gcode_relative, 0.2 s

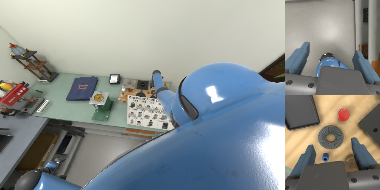R 526 -552 861, -1 1 -100, 99 14 -1, 78. L 375 386 977, 29 18 -94, 50 -86 -1, 94. Base. Head -38 55. Camera 87 -45 1693, 45 -35 -82, -62 -79 0

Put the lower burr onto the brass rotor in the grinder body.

T1 G91 G1 X-1.7 Y1.0 Z-13.6 A-0.3 B-0.4 C0.5 S77.8
